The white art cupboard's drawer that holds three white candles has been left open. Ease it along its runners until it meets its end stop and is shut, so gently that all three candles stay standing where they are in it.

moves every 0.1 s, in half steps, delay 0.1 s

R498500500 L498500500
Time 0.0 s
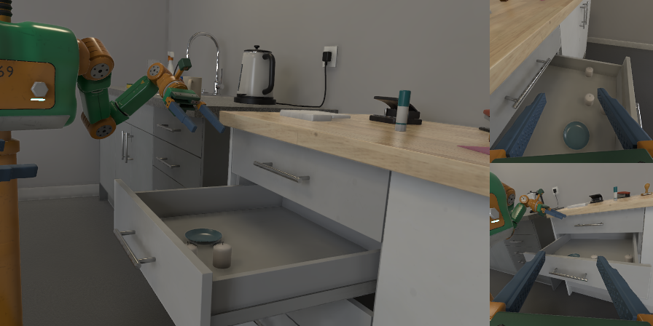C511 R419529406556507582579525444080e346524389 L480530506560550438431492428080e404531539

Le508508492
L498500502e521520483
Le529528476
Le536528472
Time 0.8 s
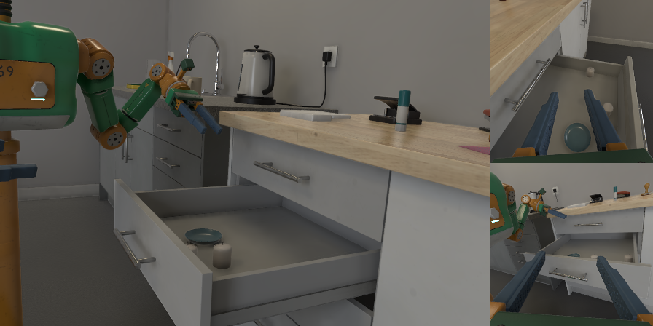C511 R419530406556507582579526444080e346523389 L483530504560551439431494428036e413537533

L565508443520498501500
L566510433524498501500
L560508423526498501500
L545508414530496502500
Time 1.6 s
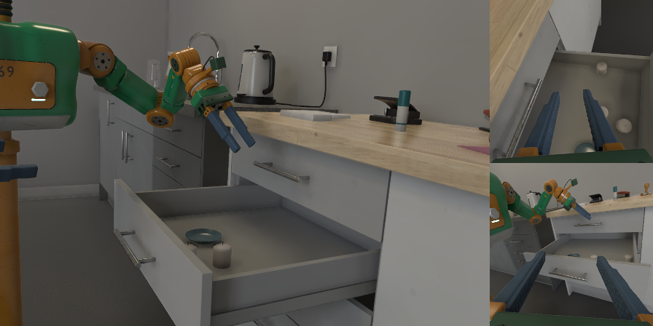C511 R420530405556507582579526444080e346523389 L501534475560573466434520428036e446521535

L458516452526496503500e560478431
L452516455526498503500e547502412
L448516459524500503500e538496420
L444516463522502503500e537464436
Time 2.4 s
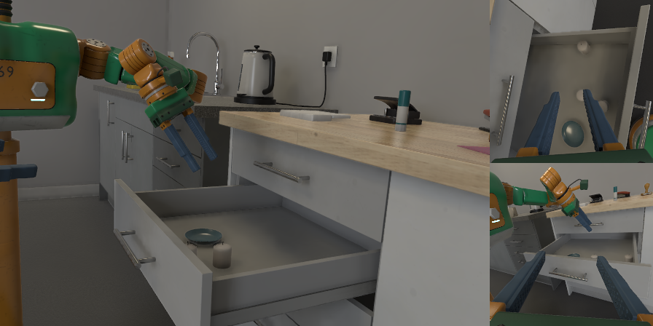C511 R419530406556507582579526444080e346523389 L481540458559581495435544437036e467504508

L413542483528496505500e496458390
L408550489530498508500e478476385
L406560495530498508500e464494388
L410566501530496508500e453504397
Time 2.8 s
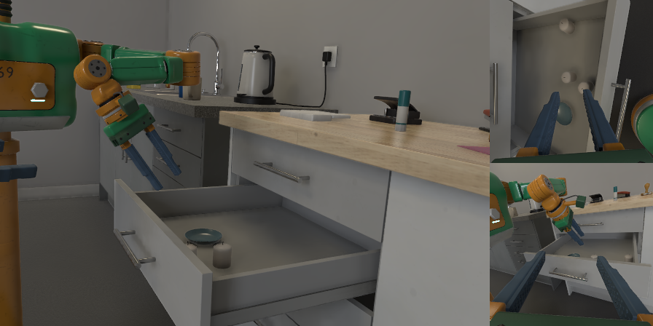C511 R419530405556507582579526444080e346524389 L464549455558580514437555446036e466494485

R500500504 L413572507530496508500e445512407
L421578514528496509500e444520425
L427586520526498509500e437528435
L439584523522498507500e442542453
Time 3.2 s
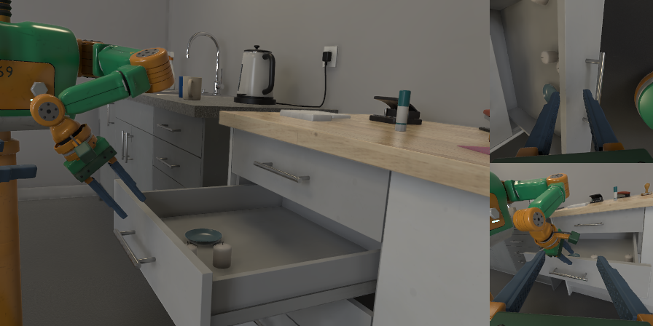C511 R419530405556507583579526444080e346524389 L448565456556576532437565457036e454497465

L453574522518498507500e453552473
L467560518514498507500e467548488
L479544515510498505500e478536497
L487530509e490530503
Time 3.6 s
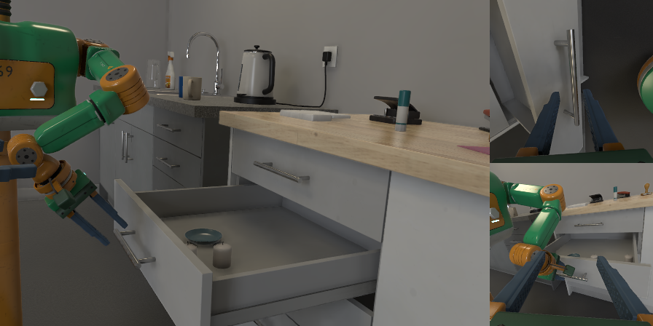C511 R419530405556507582579526444080e346523389 L441578459555573542436568465036e444506458

L494514506
L498502504500500502500
hold
hold
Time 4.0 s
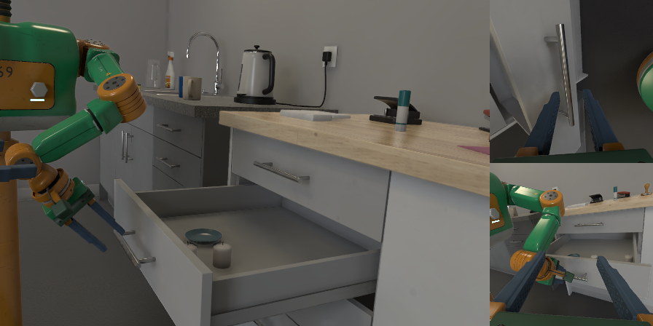C511 R419530405556506582579526444080e346524389 L439582461554572544435568466036e442510458

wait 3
L500500504
hold
hold
L510508507
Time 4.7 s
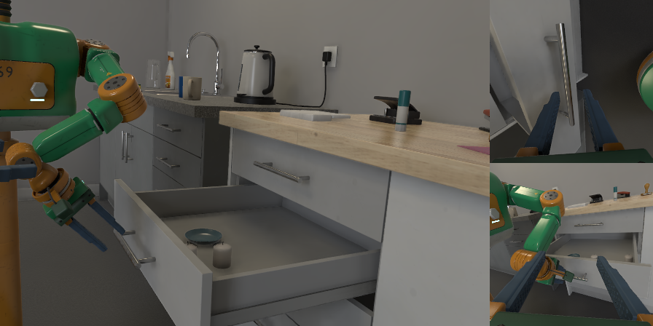C511 R419530405556506582579526444080e346524389 L439581461553572544435568466036e442510458

L521518511
L527524513
L527524515
L523522515
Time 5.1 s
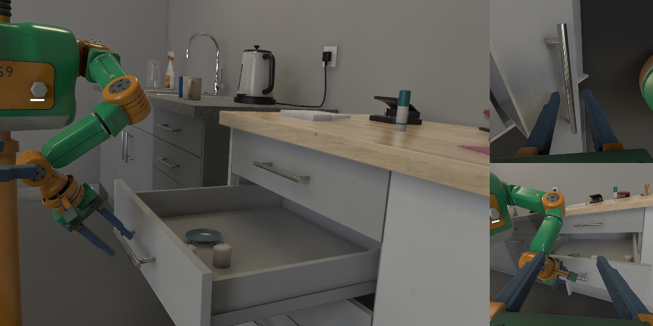C511 R419530405556506582579526444080e346524389 L444585463553572544435568466036e444511460

L515516513
L510512509
L506508506
hold
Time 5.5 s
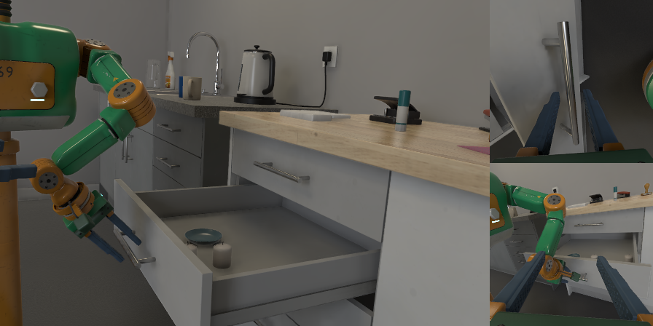C511 R419530405556506582579526444080e346524389 L447588465553572544435568467036e446513462

hold
L500500500498500500464
hold
L500500502
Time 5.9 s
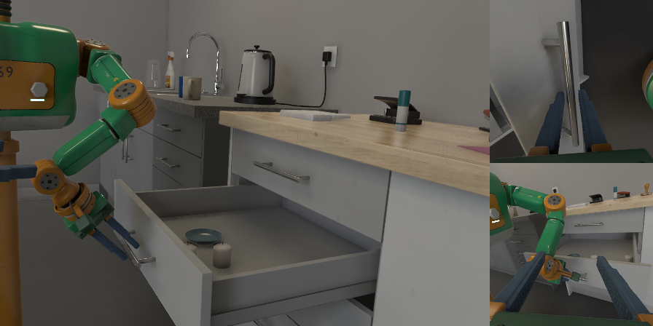C511 R419530405556506582579526444080e346524389 L447589465553573543435568466012e446513462

L500500502500500500500
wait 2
L506500506
L514500509500500498500
L525500515
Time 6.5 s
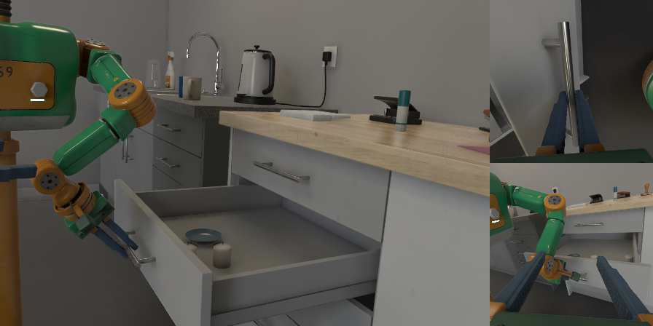C511 R419530405556506582579526444080e346524389 L447589465553573543435568466012e446513462

L535500520500502496500
L549500527500502494500
L560500533501502490500e530500534
L576502540501504488500e537506550
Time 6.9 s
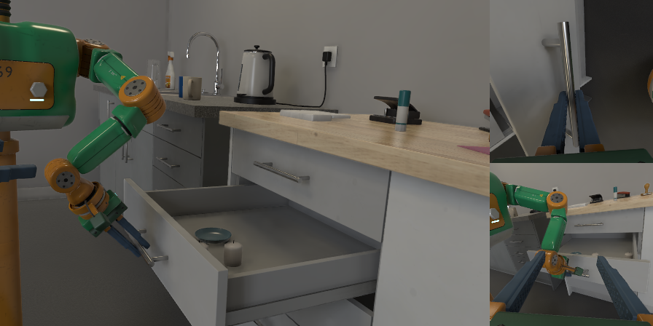C511 R419530405556506582579526444080e346524389 L454589468554573543435568466012e451511466

L586502545501504488500e539506558
L588502545501502490500e537506566
L588502545501502490500e530508570
L588504545501502490500e524504567
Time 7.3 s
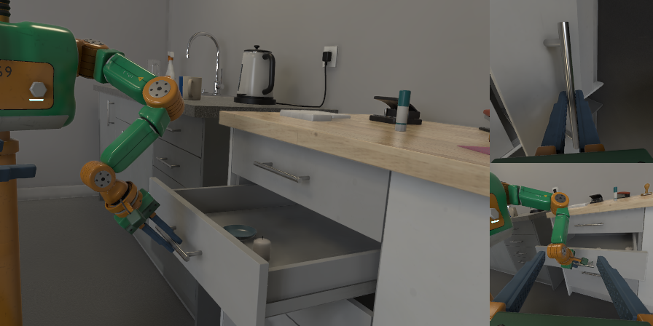C511 R419530405556506582579526444080e346524389 L470588477559569542438572468012e460511479

L588504545501504488500e519500561
L588504545499504490500e513502559
L588504545499504490500e509500555
L590504545499504490500e508496544
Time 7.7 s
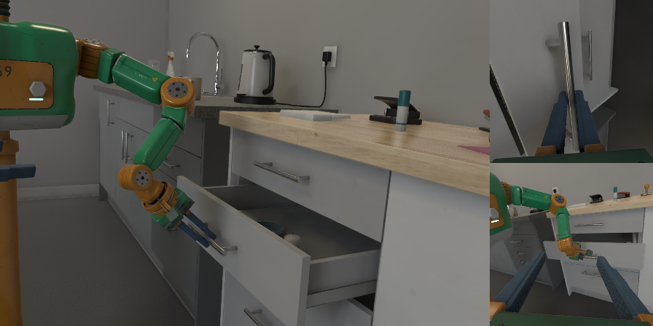C511 R419529405556506582579525444080e346523389 L488588486563566540441575470012e464511492

L586504543499504490500
L578504540500502492500
L570504536500502492500
L555504527498502494500e497510522
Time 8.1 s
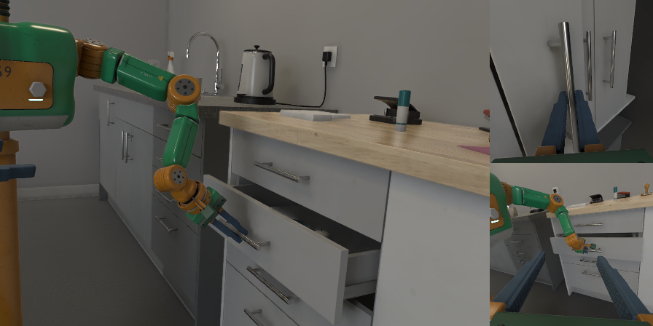C511 R419529405556506582579525444080e346524389 L506588495568562539444578472012e466509501

L545504522498502494500
L535504518498502494500
L527504513
L520506509498502498500
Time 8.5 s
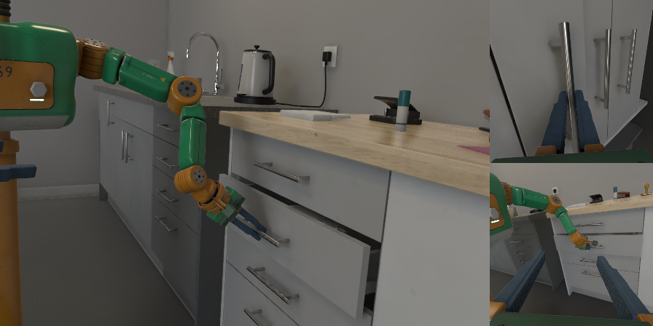C511 R419530405556506582579526444080e346524389 L516588500570560538447580473012e465510505

L516506507498502498500
L514506507
L512506507
L512506505
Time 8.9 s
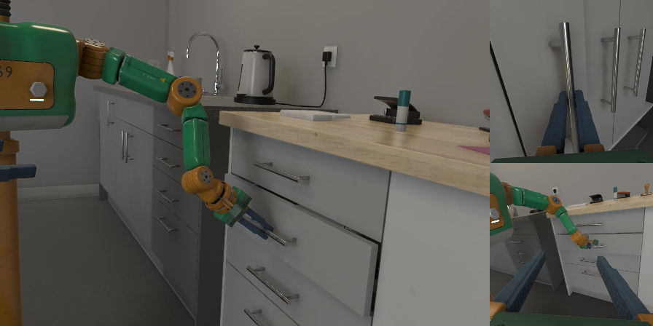C511 R419530405556506582579526444080e346524389 L519588502571559538447581473012e465511505

L510506505
L508506504
L506506502
L506506502
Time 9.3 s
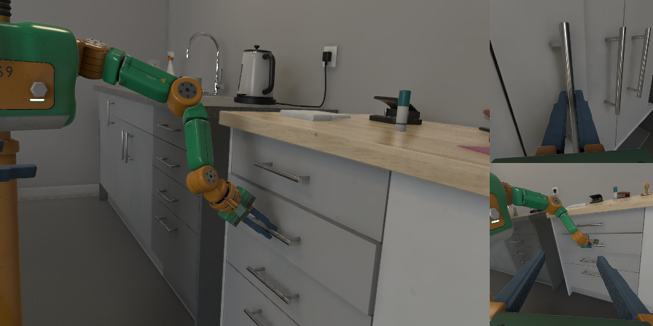C511 R419530405556506582579526444080e346524389 L522588503571559538448581473012e465511505

L508506502
L506506502
L506506502
L506506502
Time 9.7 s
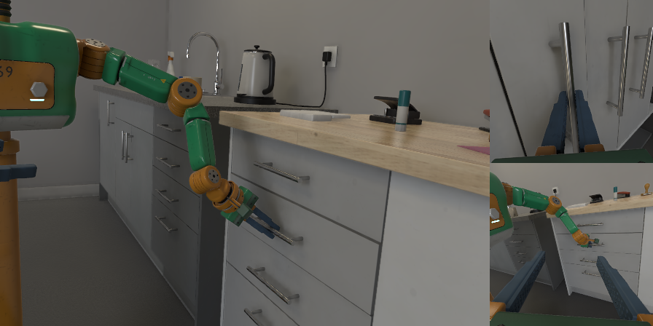C511 R419530405556506582579526444080e346524389 L524588504571559538448581474012e465511505

L508506504
L508506504
L510506505
L514506507
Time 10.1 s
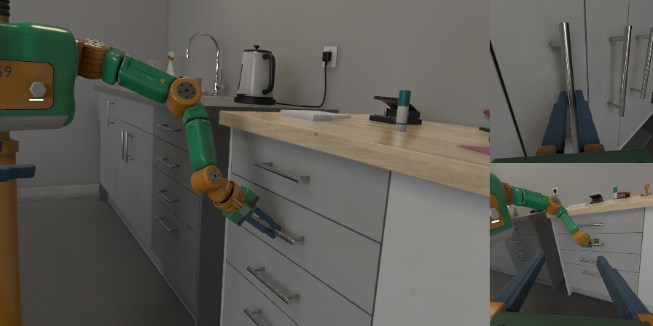C511 R419530405556506582579525444080e346524389 L524588505571559538448581474012e465511505

R504500504 L516506507
hold
hold
L516506509498500498518
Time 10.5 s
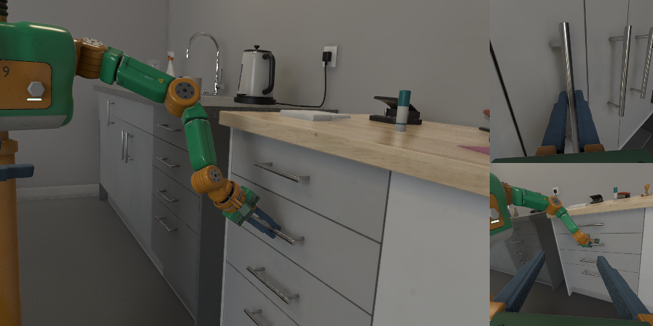C511 R418529405556506582579525444080e346524389 L524588505571559538447581474012e465511505

hold
hold
L502502500
L500502500
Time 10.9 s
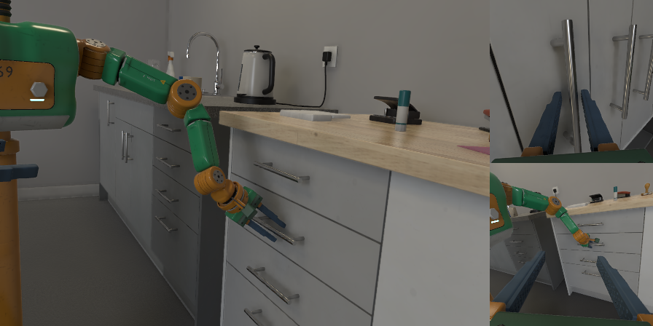C511 R420530406556507583579526444080e347524389 L526588506572558538448581473030e465512505

R500500502 L492494496
L481486489498500500540
L463474480498500500540
L449464475500500500540
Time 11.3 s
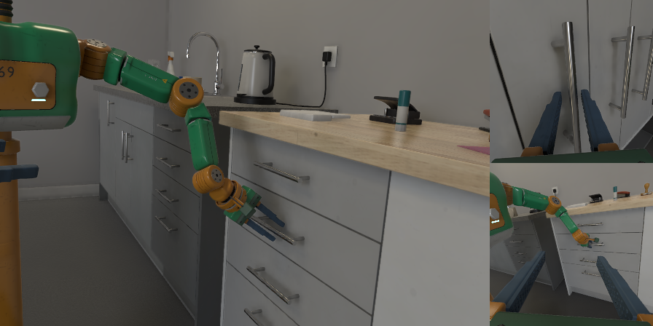C511 R420530406556507582579526444080e346524389 L525587505572559537448581473038e465510506

L436460469502500500521
L430460462
R498500500 L432464464
L440470469
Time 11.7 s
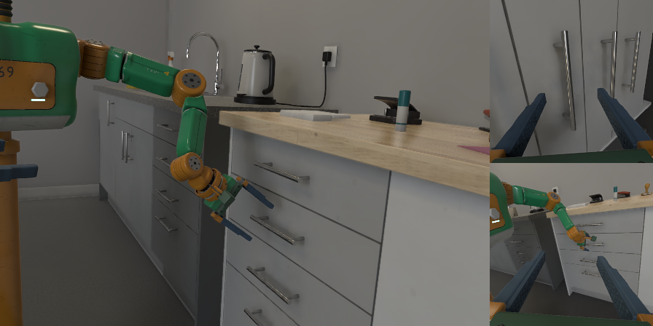C511 R420530406556507582579526444080e346524389 L512580498572559537448581473080e467505509

L453480477e503494482
L469488486e503496482
L484496493
hold
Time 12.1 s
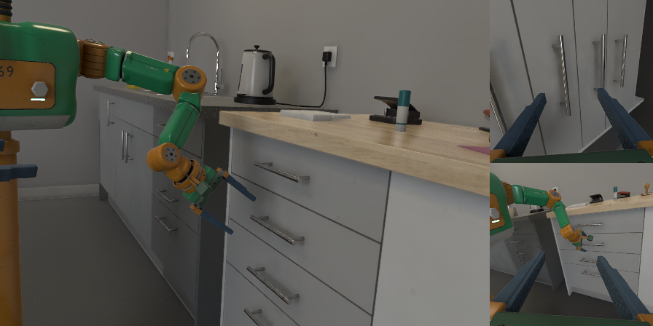C511 R419530405556507582579526444080e346524389 L502575493572558537448581473080e467504506

hold
hold
hold
hold
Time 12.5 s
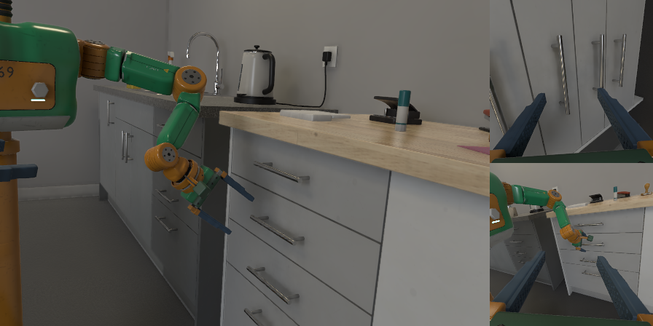C511 R419530406556507582579526444080e346524389 L502575493572558538448581473080e467504506

hold
hold
hold
hold
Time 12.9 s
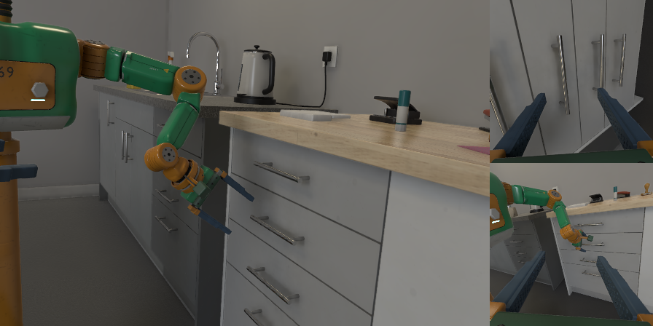C511 R419530406556507582579526444080e346524389 L502575493572558538448581473080e467504506

done
